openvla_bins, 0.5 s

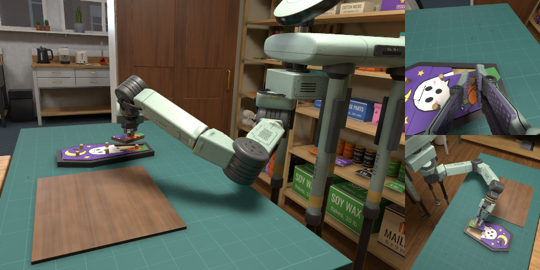R -256 -22 1060, -25 40 88, 96 -4 29, 11. Base. Camera 393, 5 -96 -29

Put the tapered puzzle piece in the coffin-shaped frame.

120 129 152 126 172 141 0 128 128 128
